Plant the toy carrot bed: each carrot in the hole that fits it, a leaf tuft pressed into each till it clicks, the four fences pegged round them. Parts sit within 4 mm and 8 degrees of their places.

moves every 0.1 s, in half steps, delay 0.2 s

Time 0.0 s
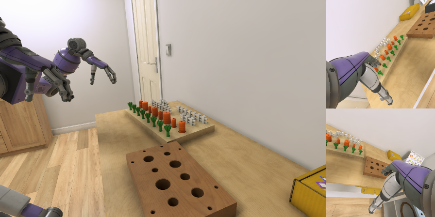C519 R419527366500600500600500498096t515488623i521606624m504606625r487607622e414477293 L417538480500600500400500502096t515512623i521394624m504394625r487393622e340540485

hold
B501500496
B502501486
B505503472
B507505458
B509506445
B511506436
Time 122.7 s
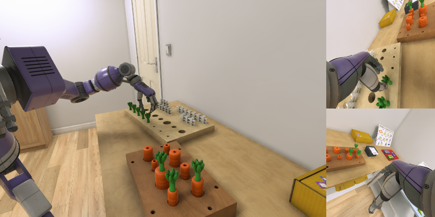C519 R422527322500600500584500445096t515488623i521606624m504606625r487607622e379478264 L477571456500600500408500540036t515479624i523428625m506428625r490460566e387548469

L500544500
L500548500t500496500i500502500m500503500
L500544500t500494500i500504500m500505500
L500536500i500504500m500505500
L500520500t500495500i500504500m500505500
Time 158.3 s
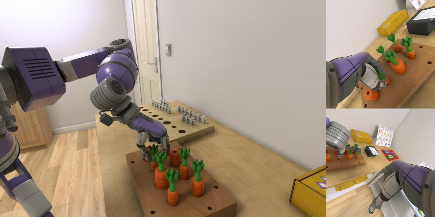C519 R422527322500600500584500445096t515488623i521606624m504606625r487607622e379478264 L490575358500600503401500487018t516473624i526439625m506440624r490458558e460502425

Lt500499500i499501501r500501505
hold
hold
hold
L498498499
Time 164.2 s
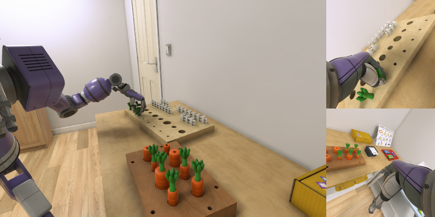C519 R422527322500600500584500445096t515488623i521606624m504606625r487607622e379478264 L460584483500600500401500489008t515466625i524444627m506442625r490460566e372563459

L503458490t501491498i499506499m500501499r500500499
L516452458500502500500t501487497i499508499m500503498r500500497
L530460424t501486496m500503497
L541466394m500505497r500500497
L544474382498502499500t501486496i498508497r500500497
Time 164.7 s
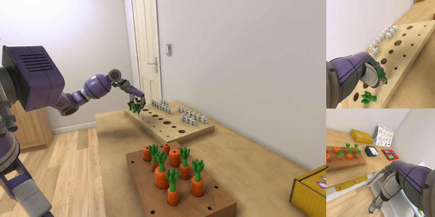C519 R422527322500600500584500445096t515488623i521606624m504606625r487607622e379478264 L461578482500600500401500489005t515466625i524446626m506445626r490459566e374561461

L547476376t501485496i497508497m500506497
L549476373499502502500t502484495i497509496m499507496r500500497
L549476373499502502500i497508497r500500497
L547474372498502499500
L545476375498502499500r500499497
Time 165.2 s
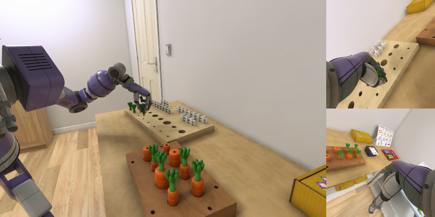C519 R422527322500600500584500445096t515488623i521606624m504606625r487607622e379478264 L474570449500600500400500491004t514464625i525447626m506445625r490459561e387558464

L547476376
L547474376498502499500
L548474375r500499499
L549476373498502499500
L547476376500502500500
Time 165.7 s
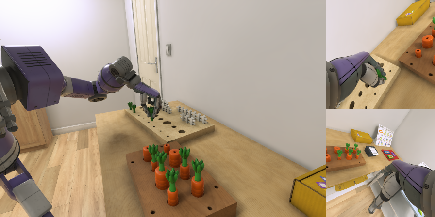C519 R422527322500600500584500445096t515488623i521606624m504606625r487607622e379478264 L486563415500600500400500492003t514464624i524446626m506445625r490458557e416545465

L547474376
L547474376497502501500e590364414
L543478383
L535482400496504500500
L529484422
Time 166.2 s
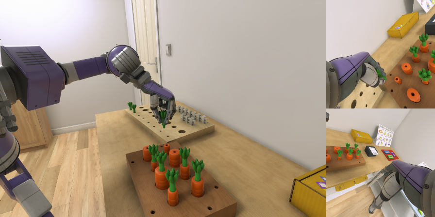C519 R422527322500600500584500445096t515488623i521606624m504606625r487607622e379478264 L499556382500600501400500494003t514464624i524446626m506445625r490458556e445508450

L521488447
L511494474
hold
hold
hold
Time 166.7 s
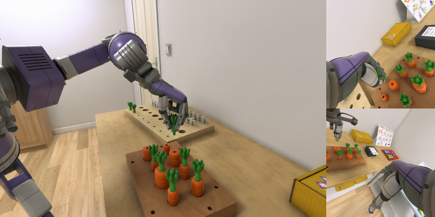C519 R422527322500600500584500445096t515488623i521606624m504606625r487607622e379478264 L505553364500600500400500495003t514464624i524446626m506445625r490458556e454496434

hold
hold
hold
L500516500504500500500
L498534499508500498500
L499550497508500498500
